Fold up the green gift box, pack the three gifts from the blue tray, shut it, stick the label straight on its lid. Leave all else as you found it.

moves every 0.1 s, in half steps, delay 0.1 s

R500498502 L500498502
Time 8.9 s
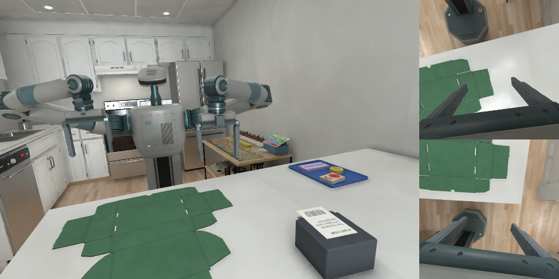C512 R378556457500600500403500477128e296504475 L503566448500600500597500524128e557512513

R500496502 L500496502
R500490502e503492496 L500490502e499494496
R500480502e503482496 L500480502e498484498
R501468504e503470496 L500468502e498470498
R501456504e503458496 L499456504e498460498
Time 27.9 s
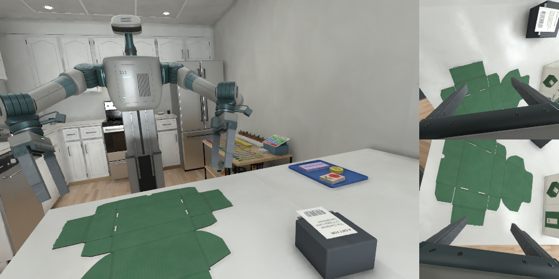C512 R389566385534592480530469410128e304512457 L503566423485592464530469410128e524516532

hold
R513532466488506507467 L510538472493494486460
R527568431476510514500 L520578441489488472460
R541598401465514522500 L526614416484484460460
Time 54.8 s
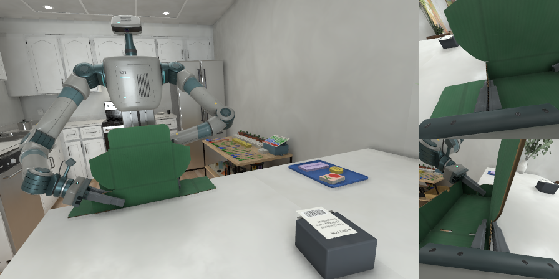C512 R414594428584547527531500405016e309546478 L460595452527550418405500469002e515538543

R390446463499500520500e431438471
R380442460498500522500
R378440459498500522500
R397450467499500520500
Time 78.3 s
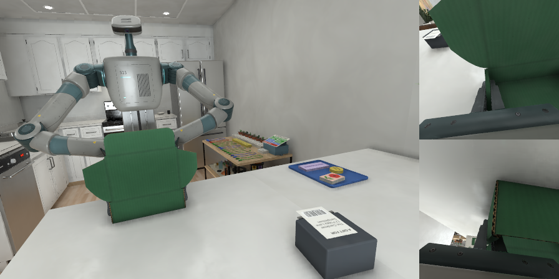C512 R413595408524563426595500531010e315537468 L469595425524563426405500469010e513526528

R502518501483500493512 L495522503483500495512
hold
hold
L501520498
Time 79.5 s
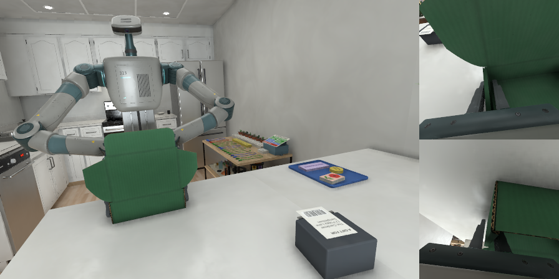C512 R413596408522568430595500531022e315536467 L468596425522568430405500470022e514525527

R482406551494500498500 L482408551494500498500
R479390565490500497500 L478392567490500497500
R489402563488500497500 L473404557491500496500
R509432552 L461432537493500496500
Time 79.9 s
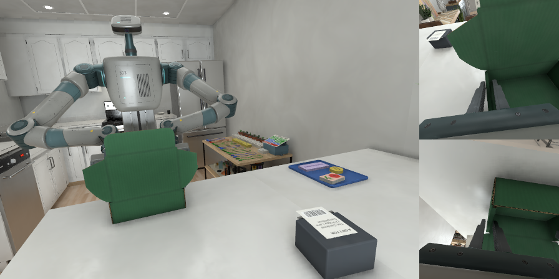C512 R411583415523567429595500531022e312532465 L466583432523566429405500469022e517521528

R521464539 L460466518
R521484522 L469486506
hold
hold
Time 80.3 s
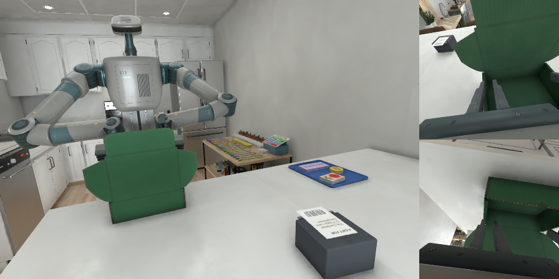C512 R414577420523565427595500531022e313532464 L461577435524565427405500469022e517520527

hold
hold
hold
hold
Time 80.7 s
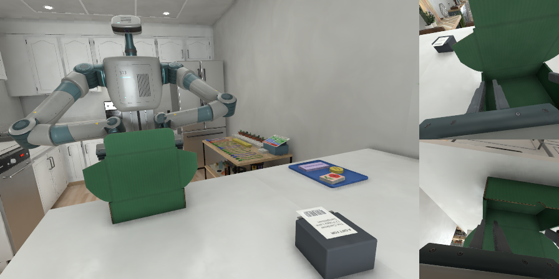C512 R414576421523565427595500531022e314532464 L460577435524564427405500469022e517520527

hold
R500502500 L502500501
hold
L501500502
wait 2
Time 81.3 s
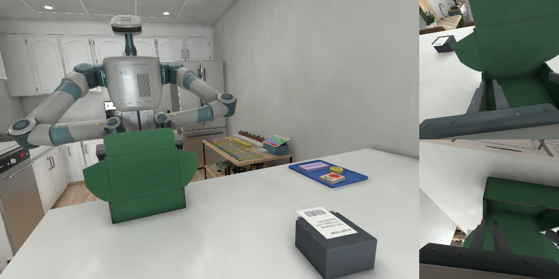C512 R414577421523565427595500531022e314532464 L460577435524564427405500469022e517520527

R499508502 L499510502
R500518500 L500518500500498500500
R501528498 L500528500
R501530498500498500500 L500530500
R501532498 L502532501498498499500
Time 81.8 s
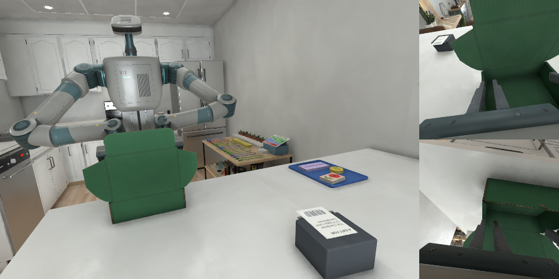C512 R414579420523565427595500531022e314533465 L460579435524565428405500469022e516521527

R501534498 L502534501
R499536498 L502534501
R497530497 L502528501
R496506499 L503506503507498504500
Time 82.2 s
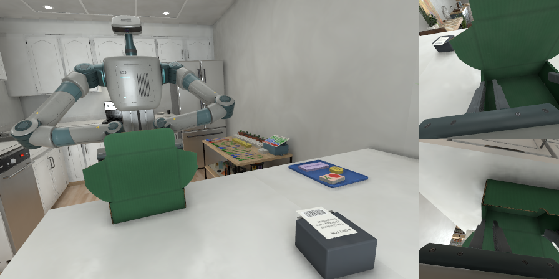C512 R415580420524563426595501532021e314534466 L460580435525562426405501468022e515523527

R491478502508500502500 L506478508
R474446514514500504500 L511446528514498508500
R454414527517500505500 L517414552518500509500
R437388543521500506500 L522388574520500510500
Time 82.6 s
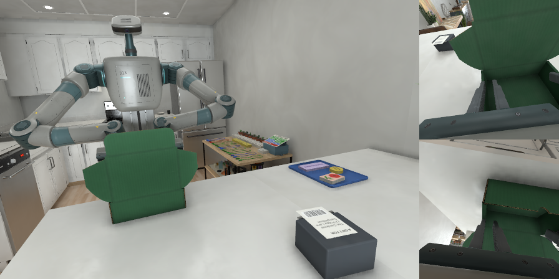C512 R414579420523565428595501532022e313533465 L461579435525565428405501468022e516522527

R433388550523500506500 L519388584520500510500e556418515
R448418540 L516418564517500507500
R469454523 L511452536
R487482509505500503500
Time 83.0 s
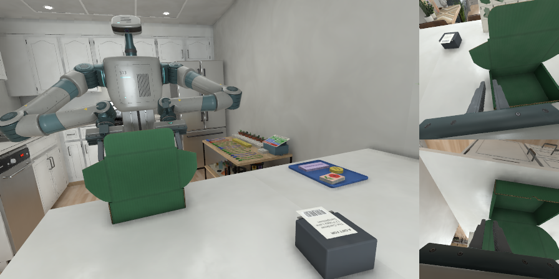C512 R405563426522573435595500532022e307523461 L464563446522572435405499468022e524511529

hold
hold
hold
hold
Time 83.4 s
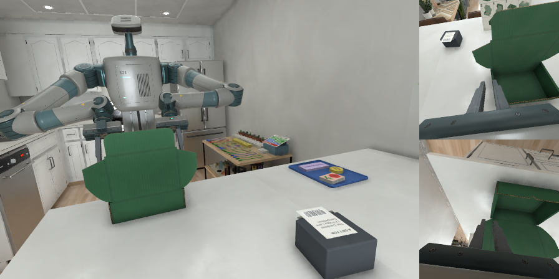C512 R403561427521575437595500532022e306521460 L465561447521574437405500468022e526508529

hold
L499496504
R499496502
hold
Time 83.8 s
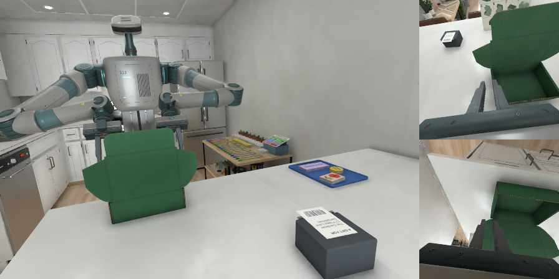C512 R403561427521575437595500532022e306521460 L465561448521574437405500468022e526508529

R499496504
hold
hold
hold
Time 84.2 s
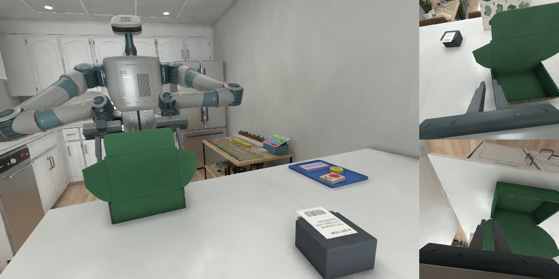C512 R403560427521575437595500532022e306521460 L465561448521574437405500468022e526508529

hold
R490498506510512492513 L543504542502484507540
R479498509518522486500 L585510585505468514540
R470498511525532482500 L623516622507454520540
R469498515530536481500 L639518638508448525527
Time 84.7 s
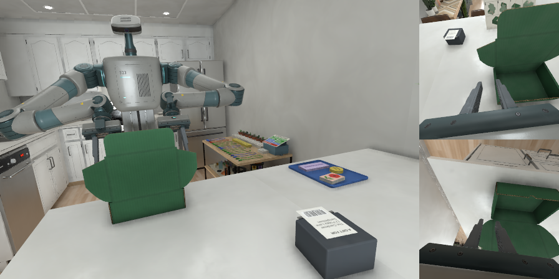C512 R402561427520576439596497528035e305522460 L469561451523576439407498462055e528508533

R467498514530538479500 L644518642508446525500
R468500512532540480500 L644520642508446525500
R466500512532540480500 L641520641508446523500
R468500512532540480500 L641518641508446523500
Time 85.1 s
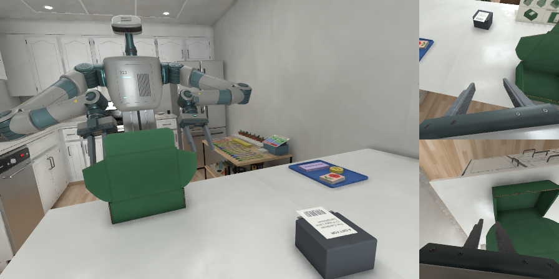C512 R397561429518583447598483507035e302523462 L491564472528581449422488438082e541508555

R467498514532540480500 L638518642510446523500
R467496514530540479500 L640516643510446523500
R467496514530538479500 L638516642510446525500
R467498514530538479500 L638518642508446525500
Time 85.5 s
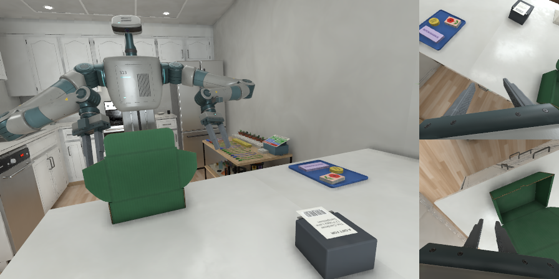C512 R393561431518589458595473483035e299524464 L513567493530587461444483419082e550501581

R468496512532538480500 L638516642508444525500
R468496512532540480500 L638516642508444525500
R468496510532540480500 L636516642508446525500
R470496513533540478500 L634516641508446525500
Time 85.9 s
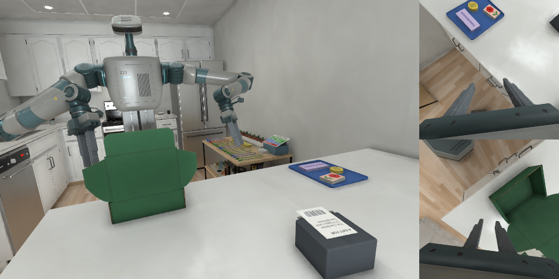C512 R388560433521593469585467459035e295525466 L535571514527593474473482406082e553489606

R470496513531538477500 L634514641508446523500
R470496513531538477500 L635514639508446523500
R470496513530538479500 L635514639508446523500
R470496511532538480500 L635514639508446525500
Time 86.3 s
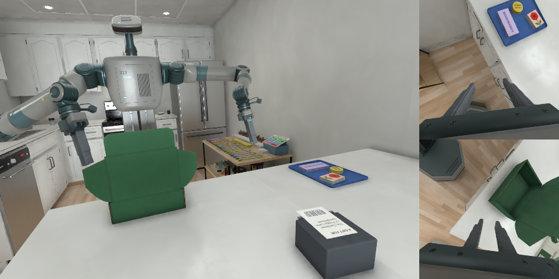C512 R384560435527594480571467437035e289525470 L556574535521597485503485401082e550477624

R470494511532540480500 L635512639508446525500
R470494511532540480500 L633512639508446525500
R470494511532540480500 L633512637508446523500
R471494509530536479500 L625512630508448523500
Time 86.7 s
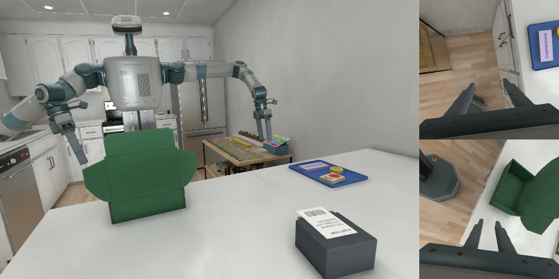C512 R380559436534593489552472419035e283526474 L577576556510599494532491406082e548469632

R479494509523526485500 L592508597506462516500
R486496505513516491500
L519500524
hold
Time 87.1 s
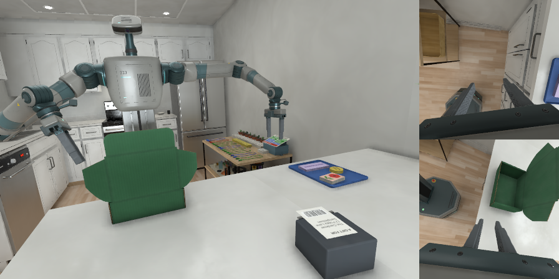C512 R377558438541591496536479409035e278526478 L593578572500600499553499415082e548469632

hold
hold
hold
hold
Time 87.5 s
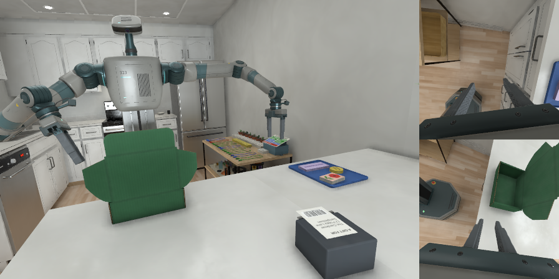C512 R376559438542591496535480408035e278526478 L594578573500600500554500416082e548469632

R496500501
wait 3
L496498501
L496498501500498500500
hold
hold
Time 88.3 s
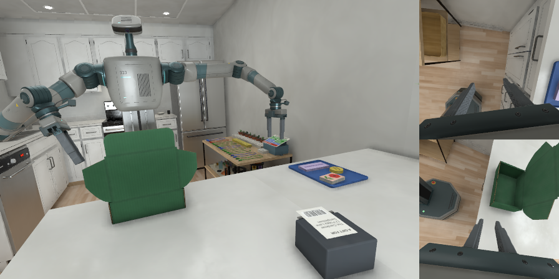C512 R376559438542591496535480408035e277526478 L594578573500600500554500416082e548469632

B502503496
B509512484
B519524468
B528536453
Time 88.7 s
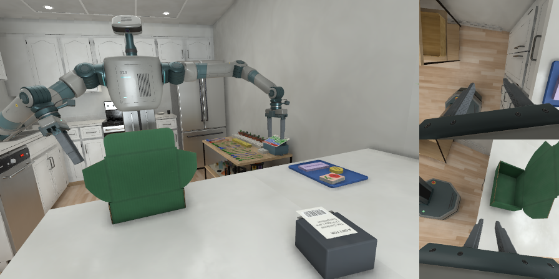C512 R375558438542591495533479408035e278526479 L595578569500600499553499415082e550469628

B535543442
B538547437
B537545438
B532540446
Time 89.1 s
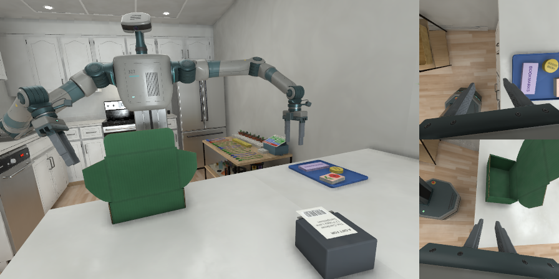C512 R373559433540591489519480404035e282526490 L610579529500600500540500408082e574470595

B525530457
B515519473
hold
hold
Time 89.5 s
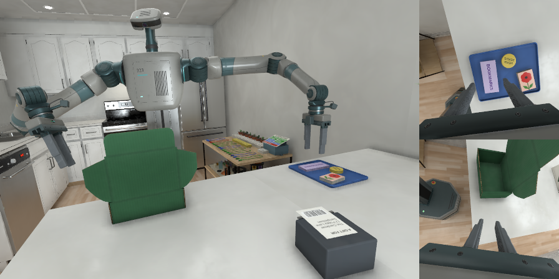C512 R369559430538591484506480402035e286526499 L617579495500600500528500404082e590469566

hold
hold
hold
hold
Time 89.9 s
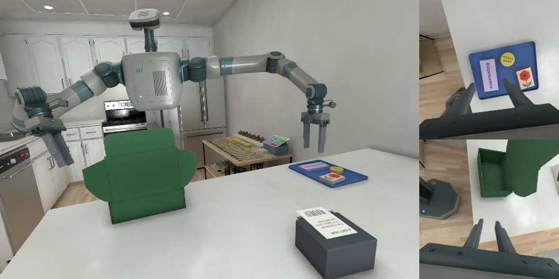C512 R368558432539591483506479402035e286526499 L616578496500600499527499404082e590469566

hold
hold
hold
hold
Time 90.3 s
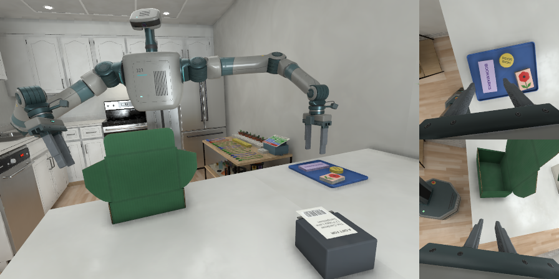C512 R369559430538591484506480402035e287526499 L617579495500600500528500404082e590469565

hold
hold
L500534502
L500568504
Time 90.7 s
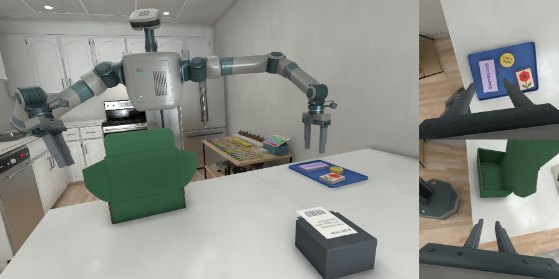C512 R369559431538591483506480402035e287526499 L617578496500600500528500404082e590469565

L498594504
L498596504
L498584502500502500500
L498566502
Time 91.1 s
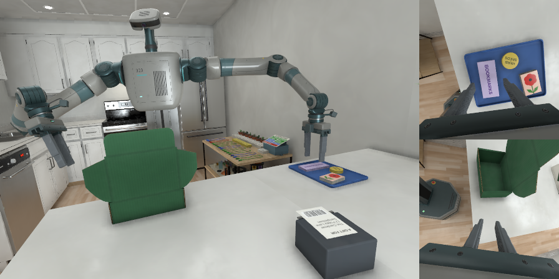C512 R369559431538591483506480402035e287526499 L617590496500600500528500404082e590475561

L498542504
hold
hold
L498500502
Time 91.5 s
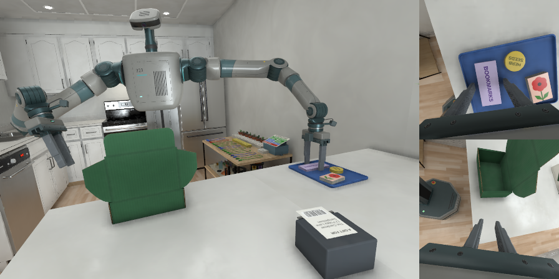C512 R369559431538591484506480402035e286526499 L617599496499600500527500404082e590479558

hold
hold
hold
L498496502500500500460
L498496502500500500460
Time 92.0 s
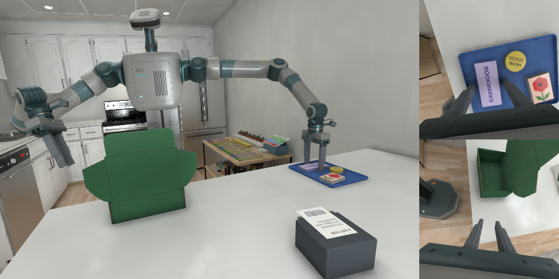C512 R369559431538591484506480402035e286526499 L617599496500600500527500404082e590479558

L498496502500500500460
L498498502500500498490
L498498500500500498490
L498496502500500500490
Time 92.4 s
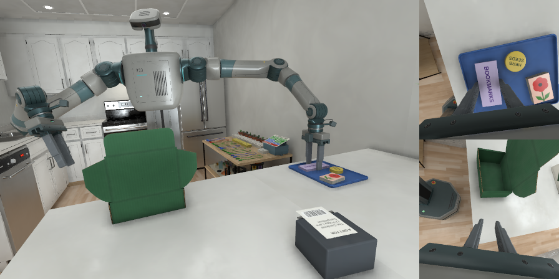C512 R369559431538591484506480402035e286526499 L617599496500600500527500404057e590479558

hold
hold
hold
hold
hold
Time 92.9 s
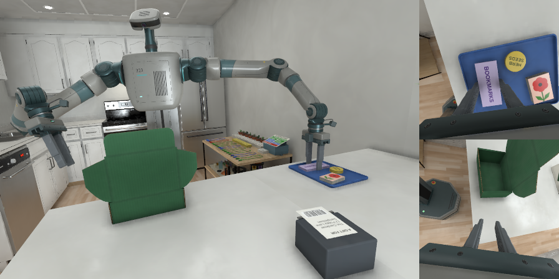C512 R369559431538591484506480402035e286526499 L617599496500600500527500404057e590479558

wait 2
L498468502
L498436500
L498392500
L490366498
L460358492
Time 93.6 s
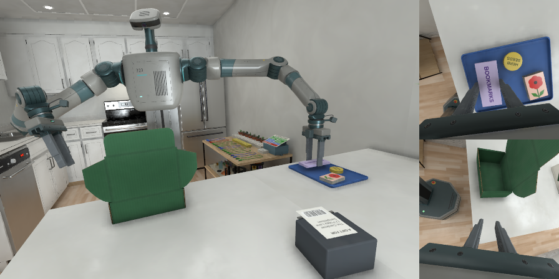C512 R369559431538591484506480402035e286526499 L617592496500600500527500404057e590476560

L421372481500498500500
L376406465
L344442454
L322472447
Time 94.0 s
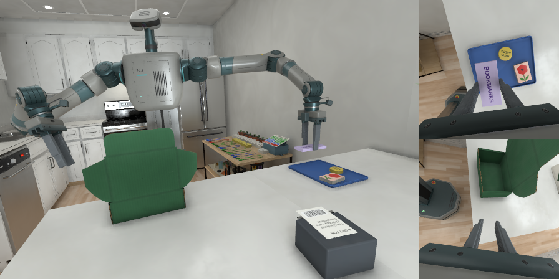C512 R369559431538591483506480402035e286526499 L608573493500600500527499404057e590467567

L311488442500498502500
L307494442
L308496444
L308496444500498502500
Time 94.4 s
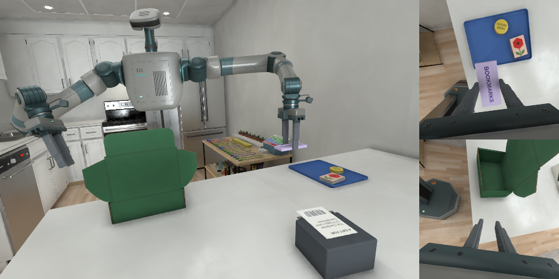C512 R369559431538591484506480402035e287526499 L581570485500600500528500404057e590470563

L308496444e494582398
L308498444e485588381
L307496442500498500500
L307496442
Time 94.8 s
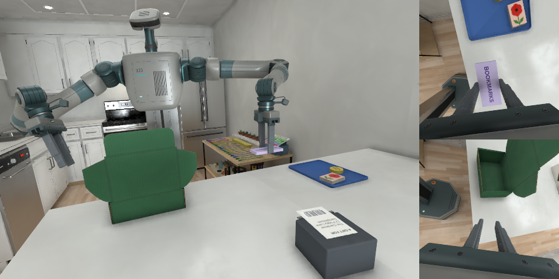C512 R369559431538591483506480402035e287526499 L552570476500600500529500404057e590481550

L305496442500498500500
L306498444
L308498444500498500500
L308498444e401582328
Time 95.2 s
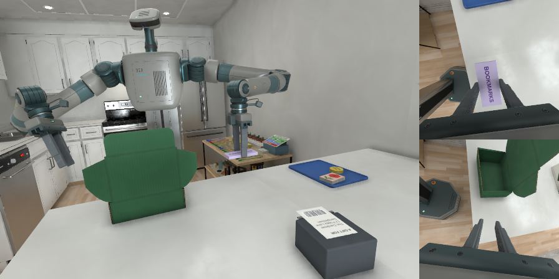C512 R369559431538591484506480402035e286526499 L523570467500600500530500405057e583496527

L308496444498498502500
L312496444
L316498443
L325502441498498500500
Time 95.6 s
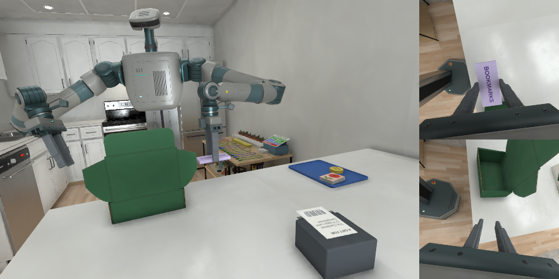C512 R369559431538591484506480402035e286526499 L493570459500600500531500405057e566509502

L335506441
L347508438
L357510438
L363512435
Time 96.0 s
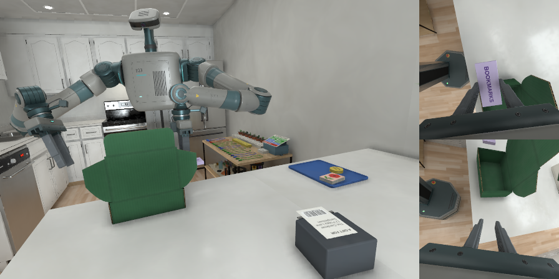C512 R368559431538591484506480402035e286526499 L468571449500600500532500405057e545516482

L367514435
L369514433
L375514437
L408510456
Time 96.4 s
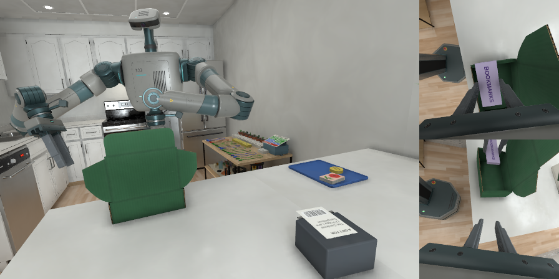C512 R368559431538591484506480402035e286526499 L446573440500600500532500405057e524518471

L447504474
L480500491
hold
hold
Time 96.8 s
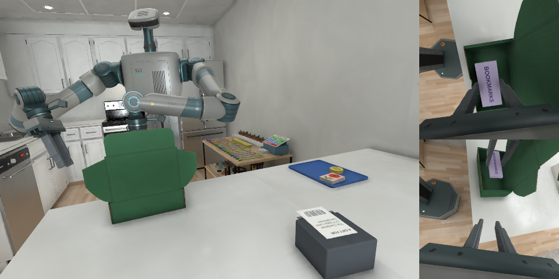C512 R368559430539591484506480402035e286526499 L434574434500600500532500405057e513519466

hold
hold
hold
L504498502
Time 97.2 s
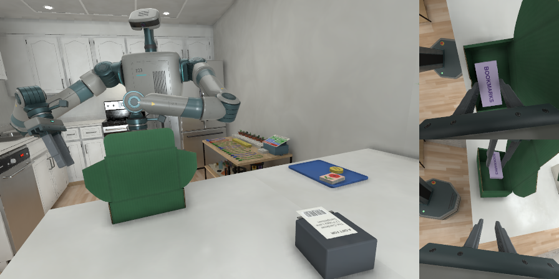C512 R368559431539591484506480402035e286526499 L434574434500600500532500405057e512519466

hold
hold
L506528502
L506556502
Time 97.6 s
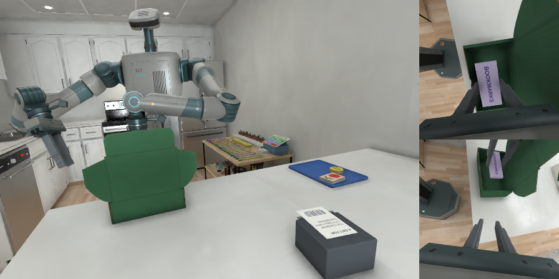C512 R368559431539591484506480402035e286526499 L435574434500600500532500405057e513519466

L506582502
L504590502500500500500
L504594502
L502590502
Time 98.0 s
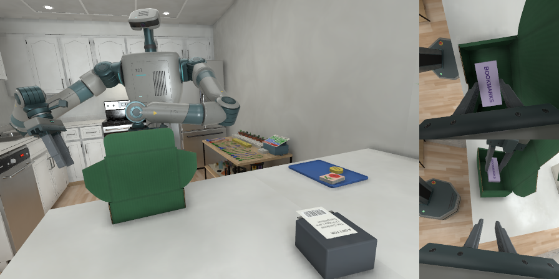C512 R368559431539591484506480402035e286526499 L435584433500600500532500405057e513523469

L502576502
L502558504
L502534504
hold
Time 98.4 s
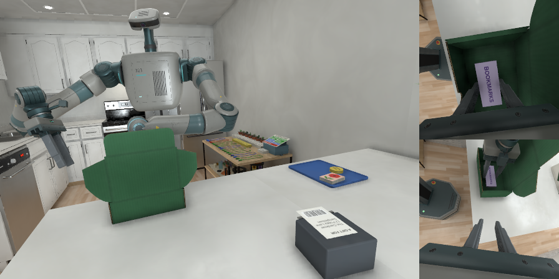C512 R368559431539591484506480402035e286526499 L435597433500600500532500405057e511529472

hold
L502500502
hold
hold
L502498502500500500510
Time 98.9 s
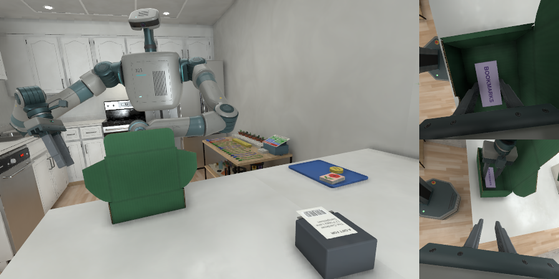C512 R368559431539591484506480402035e286526499 L435599433500600500532500405057e511530472

L502498502500500500509
hold
hold
L500484502
